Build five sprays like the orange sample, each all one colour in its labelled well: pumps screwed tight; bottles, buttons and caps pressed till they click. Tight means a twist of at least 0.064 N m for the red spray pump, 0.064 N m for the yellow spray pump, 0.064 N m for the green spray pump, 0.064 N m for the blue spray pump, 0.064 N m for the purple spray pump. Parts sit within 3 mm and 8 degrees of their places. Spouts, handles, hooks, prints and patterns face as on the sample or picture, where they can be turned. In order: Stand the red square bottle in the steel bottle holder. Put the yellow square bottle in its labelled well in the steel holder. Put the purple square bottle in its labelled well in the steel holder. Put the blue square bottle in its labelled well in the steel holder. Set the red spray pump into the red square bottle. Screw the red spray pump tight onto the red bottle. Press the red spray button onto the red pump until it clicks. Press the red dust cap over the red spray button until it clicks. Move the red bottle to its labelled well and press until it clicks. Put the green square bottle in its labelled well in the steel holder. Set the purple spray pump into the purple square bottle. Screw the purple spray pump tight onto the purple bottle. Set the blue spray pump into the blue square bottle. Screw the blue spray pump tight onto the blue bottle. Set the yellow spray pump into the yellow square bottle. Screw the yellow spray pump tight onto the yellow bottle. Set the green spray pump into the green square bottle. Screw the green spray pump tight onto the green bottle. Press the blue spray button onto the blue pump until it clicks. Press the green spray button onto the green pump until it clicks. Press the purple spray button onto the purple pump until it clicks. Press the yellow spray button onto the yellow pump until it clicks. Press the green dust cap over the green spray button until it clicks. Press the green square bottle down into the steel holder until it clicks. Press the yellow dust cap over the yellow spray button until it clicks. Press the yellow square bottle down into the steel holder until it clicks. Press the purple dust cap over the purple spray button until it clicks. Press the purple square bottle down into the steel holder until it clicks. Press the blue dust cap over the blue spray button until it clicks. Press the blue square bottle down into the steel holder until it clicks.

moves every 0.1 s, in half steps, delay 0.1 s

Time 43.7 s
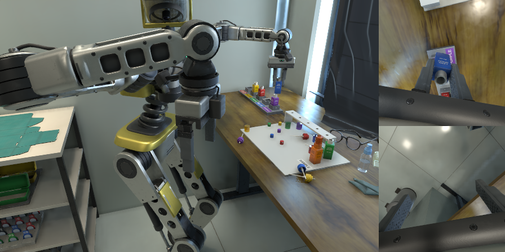C526 R502576367500600500539500592110e431533357 L601605565500600499401500513027e536548594

L492526614502454500500e462518513
L495544594500462500500e476512507
L496558568500472500500
L499556538502484500500
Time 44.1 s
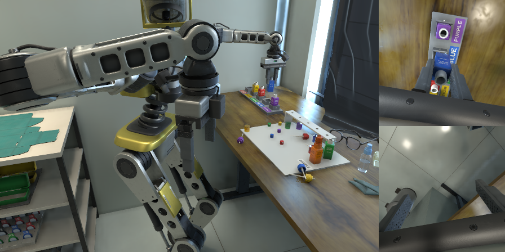C526 R502575367500600500539500592110e432533357 L600612587500600499402500482027e528551597

L499546516
L500526504
L500508500
hold
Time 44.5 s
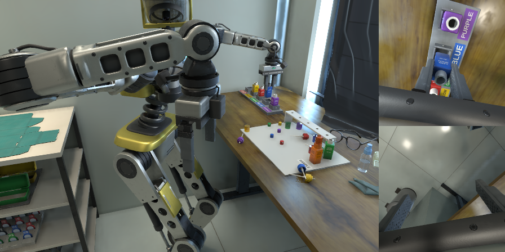C526 R502576367500600500539500592110e432533357 L599620591500600500403500477027e529551597

hold
L502512498
L500526498
L500530500
L500528500
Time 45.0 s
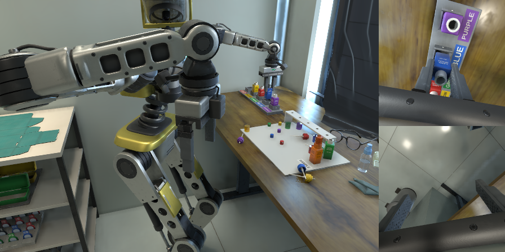C526 R502576367500600500539500592110e432533357 L600623591500600500403500477027e530550596

L500526500
L500524500
L500516500
L500504500
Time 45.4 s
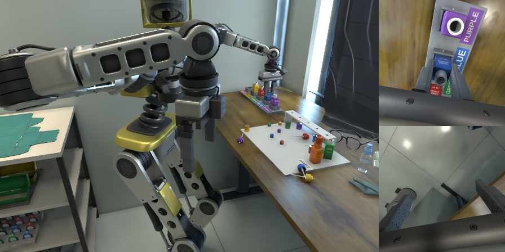C526 R502576367500600500539500592110e432533357 L599629591500600500403500477027e532550596

hold
L500502500498498500500
hold
L500502500500500500500
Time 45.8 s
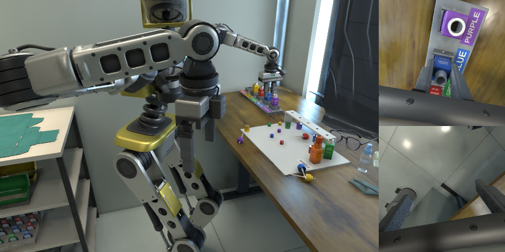C526 R502576367500600500539500592110e432533357 L600629591500600499403500476027e532550596

hold
L500502500500500500514
hold
hold
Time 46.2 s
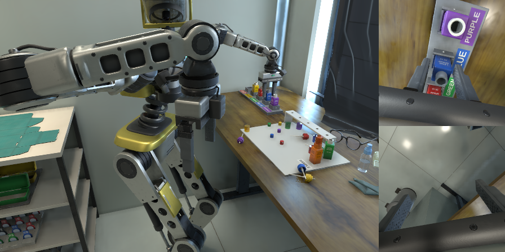C526 R502576367500600500539500592110e432533357 L599630591500600500403500477041e532550596

hold
L500494500
L500472500
L500450494500498500478
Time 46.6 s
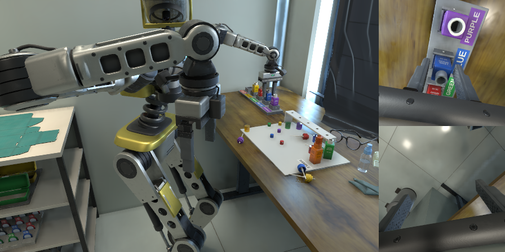C526 R502576367500600500539500592110e432533357 L599629591500600500403500477041e532550596

L501442466498488500500
L500448434494478498500
L499470402492466498500
L500492382492458498500
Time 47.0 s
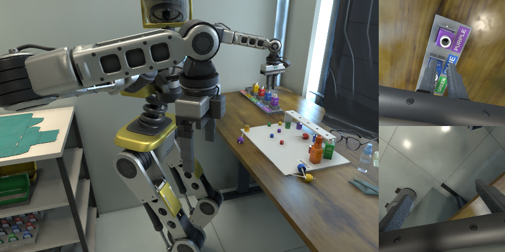C526 R502576367500600500539500592110e432533357 L600617581502600497406501465019e529550597

L502504374492456496500
L502508374490456494500
L502510374490456494500
L502512374490454494500
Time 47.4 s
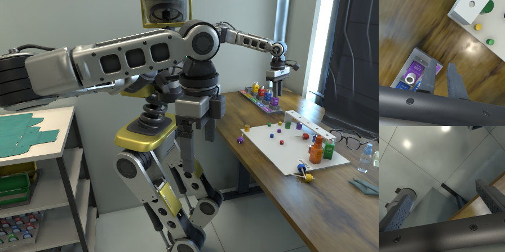C526 R502576367500600500539500592110e432533357 L600618554507599492422501437019e534549595

L502512374492454492500
Re500502500 L502514376492454492500e569484456
L502520378492456492500
L504520382494456492500
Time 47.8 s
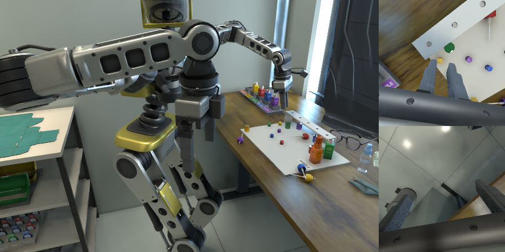C526 R502576367500600500539500592110e432533357 L601621526516598491447501415019e548547588

L499526390494458492500
L503524402496464492500
L500520426496472494500
L502514450498480496500
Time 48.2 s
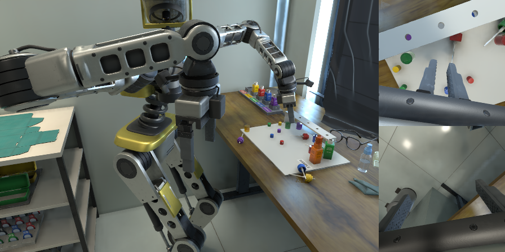C526 R502576367500600500539500592110e432533357 L601626503524597494473500404019e565545572

L501508474498488498500
hold
hold
hold
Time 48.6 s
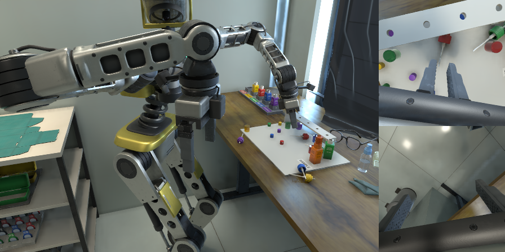C526 R502576367500600500539500592110e432533357 L601628498526596495480500402019e569547565

hold
L504518500
L508536500e508506486
L512544500
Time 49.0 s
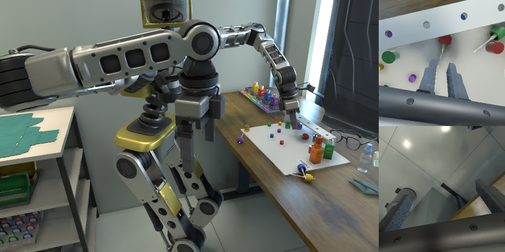C526 R502576367500600500539500592110e432533357 L602631498526596494480500402019e569547565

L512544498
L508540498
L508530498
L504516500
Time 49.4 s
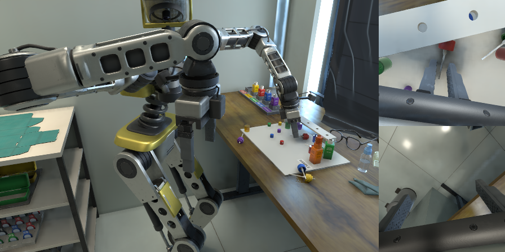C526 R502576367500600500539500592110e432533357 L604639498526597494480500402019e571550561

L502506500
hold
hold
L500500500500500500481
hold
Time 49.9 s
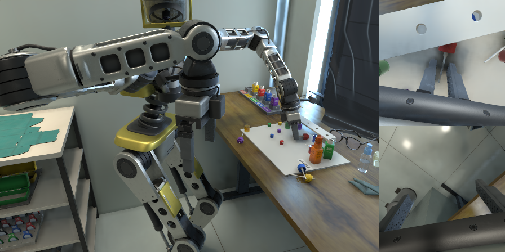C526 R502576367500600500539500592110e432533357 L605641498526596494480500402019e572551561

hold
hold
hold
hold
L482496503
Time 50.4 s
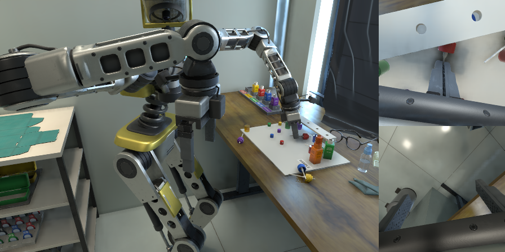C526 R502576367500600500539500592110e432533357 L605641498526596494480500402001e572551561

L466490505500502500500
L464478501500514500500
L470472495502528500500
L472474485502546500500
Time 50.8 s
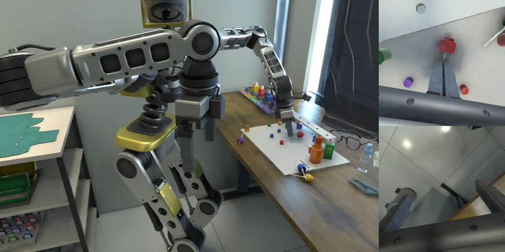C526 R502576367500600500539500592110e432533357 L598638498525596493473500404001e570550564

L471482479500564500500e496482510
L469488475500574502500
L467492473500576502500
L465496473500578500500
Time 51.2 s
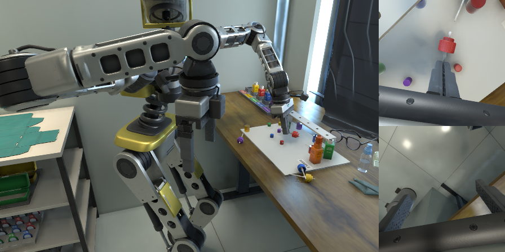C526 R502576367500600500539500592110e432533357 L592634494519597482431500427001e569547566

L465500475500578500500
L465502477500578500500
L467504477500578500500
L469508479500572500500
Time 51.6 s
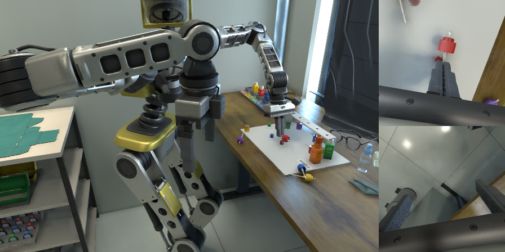C526 R502576367500600500539500592110e432533357 L584634488506597475403500477001e570546565

L473512481500562500500
L480516487500544500500
L488522494500526500500
L494526498
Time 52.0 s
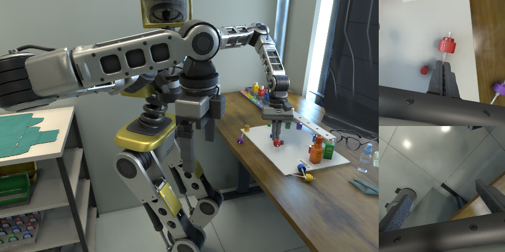C526 R502576367500600500539500592110e432533357 L579637485496597475401500517001e572547561

L498524500
L500514500500500500500
hold
hold
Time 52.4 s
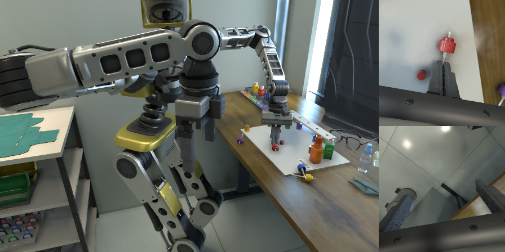C526 R502576367500600500539500592110e432533357 L578641485495597475402500520001e573549559

L500500500500500500516
hold
hold
hold
L500496500
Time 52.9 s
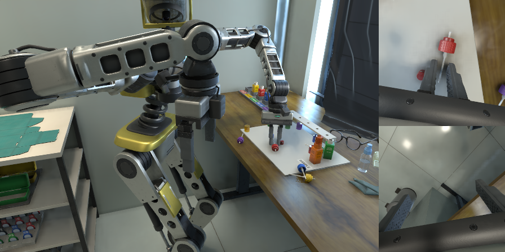C526 R502576367500600500539500592110e432533357 L578641485495597475402500520017e573549559

L500474500
L500450496506500498524
L497450482528500493500
L493462468554500490500
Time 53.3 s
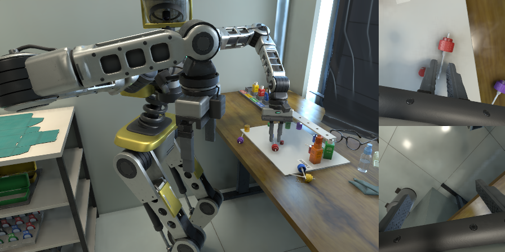C526 R502575367500600500539500592110e432533357 L578635484496597477402500520019e572547560

L495480460570500486500e545492333
Re498496502 L493492456577500484500e528516311
L489500456573500484500
L489498458567500484500
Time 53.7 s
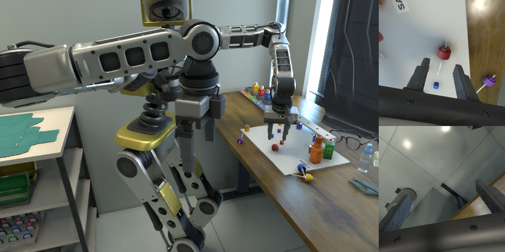C526 R502575367500600500539500592110e431532357 L577630476505597524402500520041e581545527

L491494466554500488500
L493496478538502491500
L496498488520502495500
L498500496
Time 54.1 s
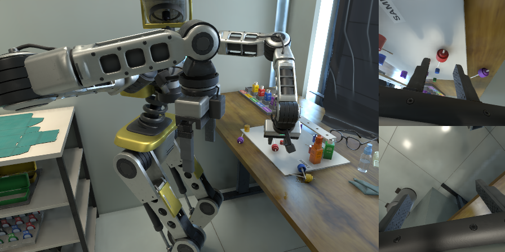C526 R502576367500600500539500592110e432533357 L576629469513579561402500520041e575550498

hold
hold
L504514512
L505530524500500502500
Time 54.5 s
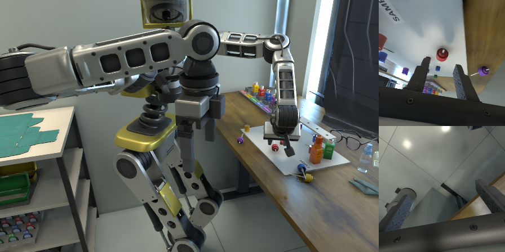C526 R502576367500600500539500592110e431533357 L575629468513577563402501520041e574550495

L505540532
L507540532
L505536526
L505530520
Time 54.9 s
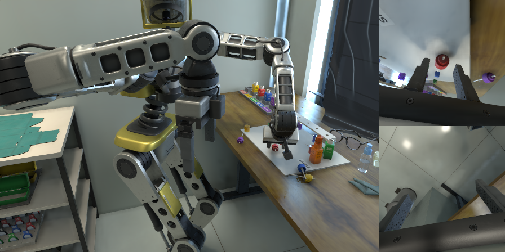C526 R502576367500600500539500592110e431533357 L576637474513577563402500520041e575554499

L502518510
hold
L500504502
L500504502500500500460
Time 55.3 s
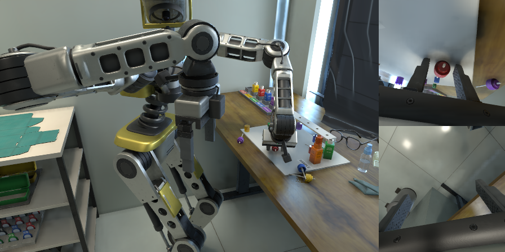C526 R502575367500600500539500592110e431532357 L577641477513577563402500520041e576556500

hold
hold
hold
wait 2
L500480506
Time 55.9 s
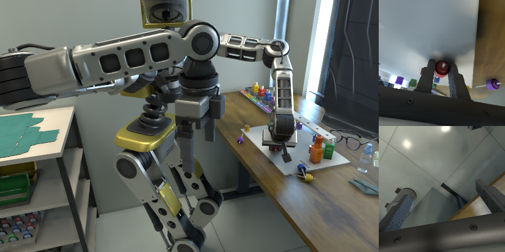C526 R502576367500600500539500592110e431533357 L577641477513577563402500520024e576556500

L501458516496498502500
L507450544484488501500
L508458576474478503500
L509468602466472505500
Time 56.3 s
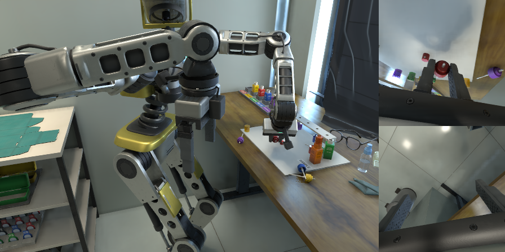C526 R502576367500600500539500592110e431533357 L578633484509582557401501515024e579550509

L508474612462470505500
L510478614462470501500
L512478612462470499500
L513480610464470497500
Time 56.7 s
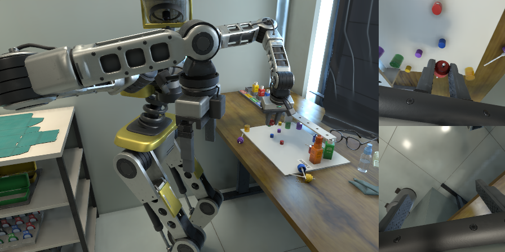C526 R502576367500600500539500592110e431533357 L580627508498595532400500493024e577541549

L513480608464470495500
L515480609464472493500
L515480607464472491500
L517478611466470487500
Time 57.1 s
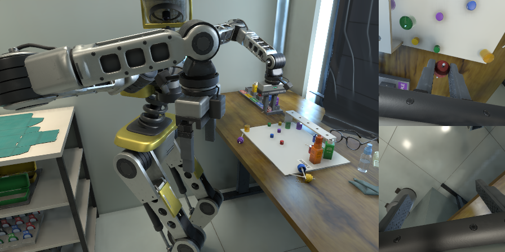C526 R502576367500600500539500592110e431533357 L583622531499600503404500472024e551545585

L518476617466468485500
L520476621465468483500
L522474621465468481500e375544516
L522472621467468479500e402546501
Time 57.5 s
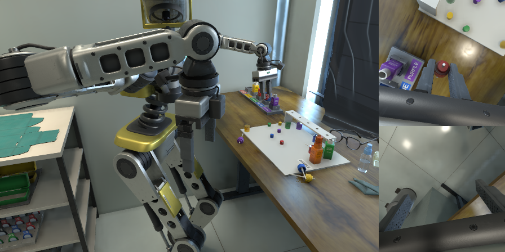C526 R502576367500600500539500592110e431533357 L587617556513597478413500450024e518555599

L522472621469468477500e422542494
L522472623469470475500e442538490
L524472623471470473500e464536489
L524472619473470471500e480538487
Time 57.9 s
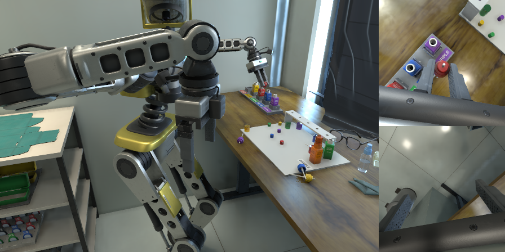C526 R502576367500600500539500592110e431533357 L591610583537584461428500431024e500564598

L522474611477472473500e494532490
L519478593483476477500e504524492
L514482568489482482500
L509488542492488488500
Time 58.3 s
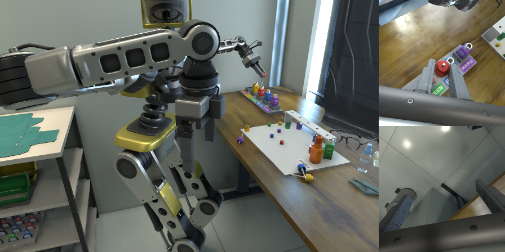C526 R502575367500600500539500592110e431533357 L596605605559568458442500418024e498571596

hold
L502500502
hold
hold
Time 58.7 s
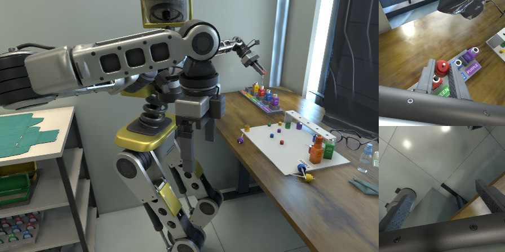C526 R502576367500600500539500592110e431532357 L596604609564565458445500416024e499572595

L500520500
L500538500
L500546500500500498500
L500548500
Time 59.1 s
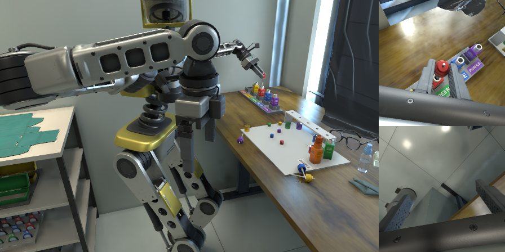C526 R502576367500600500539500592110e431532357 L596609609563565458445500416024e499573595

L500544500
L500538500
L500526500e504514494
L500514500
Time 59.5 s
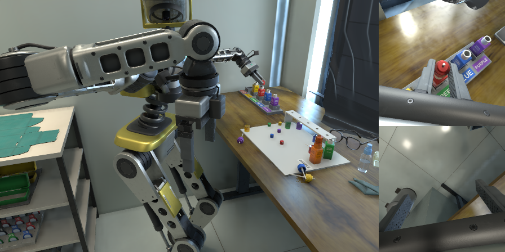C526 R502576367500600500539500592110e431532357 L596618609564565458445500416024e500576594

L500506500
L500506500
L500508500
L500508500
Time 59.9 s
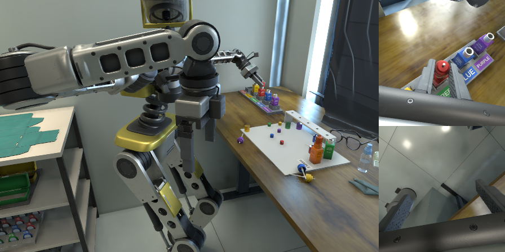C526 R502576367500600500539500592110e431532357 L596620609564565458445500416024e501578593

hold
hold
L500500500
L498496500
L498494500
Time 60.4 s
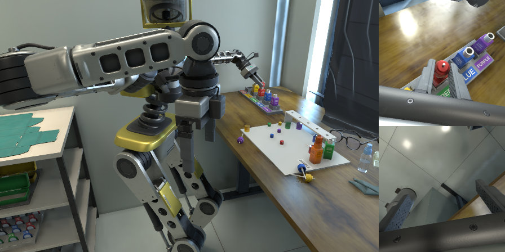C526 R502576367500600500539500592110e431532357 L596620609564565458445500416024e501578593

L498496500
L500500500
L500504500
L500508500
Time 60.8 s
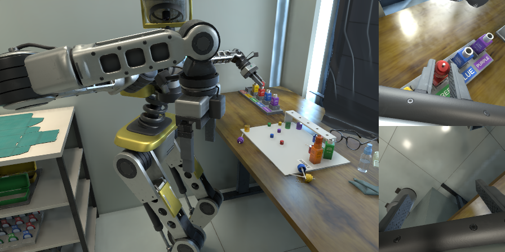C526 R502576367500600500539500592110e431532357 L596620609564565458445500416024e500578593

L500510500
hold
hold
hold
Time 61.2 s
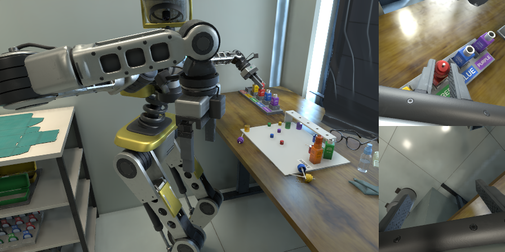C526 R502576367500600500539500592110e431532357 L596621609564565458445500416024e501578593

hold
L500504500
L500508500
hold
L500502500500500500514
hold
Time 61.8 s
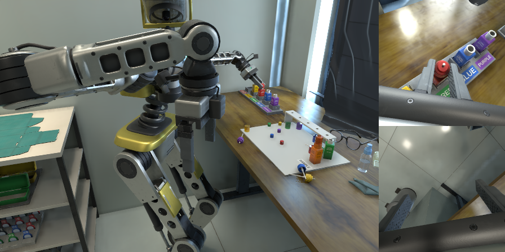C526 R502576367500600500539500592110e431532357 L596622609564565458445500416024e501578593

hold
hold
L500500500500494502500
L500502502504470508500
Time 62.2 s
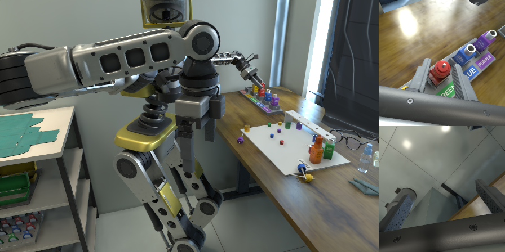C526 R502576367500600500539500592110e431532357 L596622609564565458445500416038e501578593

L500502506508446514500e444482500
L500498504506440514500
L502496504504444512500e471434519
L500500502502448512500
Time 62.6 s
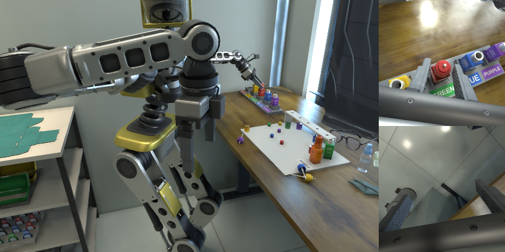C526 R502576367500600500539500592110e431532357 L596622610568571482475500403038e492574594

L498502498500450512500
L500502500498446512500
L500500502496444514500e520494505
L500500504496442514500
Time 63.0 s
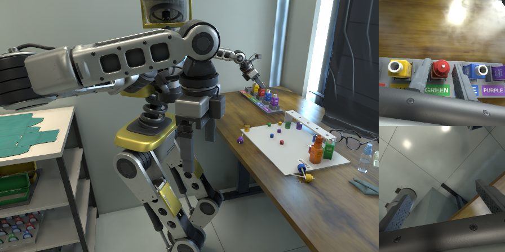C526 R502576367500600500539500592110e431532357 L596623610562578508513500401038e492561598

L500500504493430516500
L498500504489414518500e568502506
L498500502483402517500
L498500502479400517500e592490499
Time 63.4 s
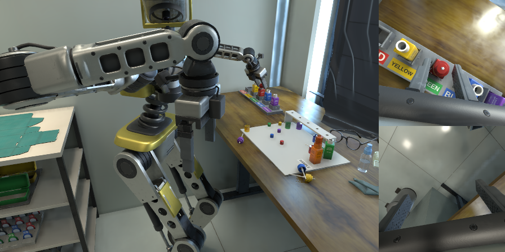C526 R502576367500600500539500592110e431532357 L596623610542585531561500420038e502562598

L496500500478400513500
L496500500476400509500e578456494
L496500498474400503500
L498500496474400499500e554466490
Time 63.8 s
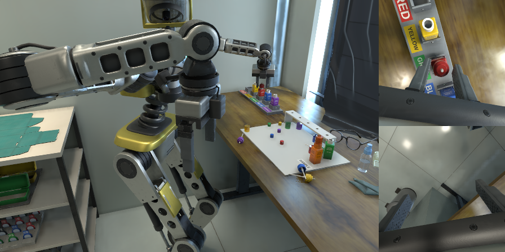C526 R502576367500600500539500592110e431533357 L595623611506594534599499484038e521557598

L500500498474402493500
L500500498476402489500
L500500498480404485500
L500500498483410483500
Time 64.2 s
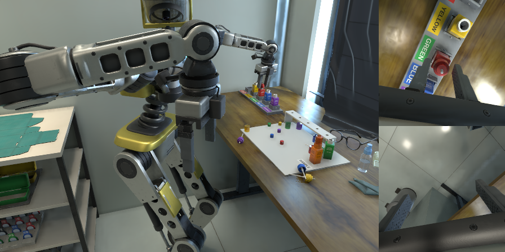C526 R502576367500600500539500592110e431532357 L595623610492599514583499555038e529552596

L500502500486424486500
L500500500492444488482e480514505
L500500500496468492500
L500500500
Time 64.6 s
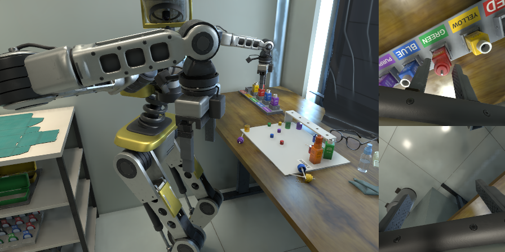C526 R502576367500600500539500592110e431533357 L595623610499600501540500592036e526554597

L500500500500498500500
hold
L500502500500530500500
L500502500500574500500
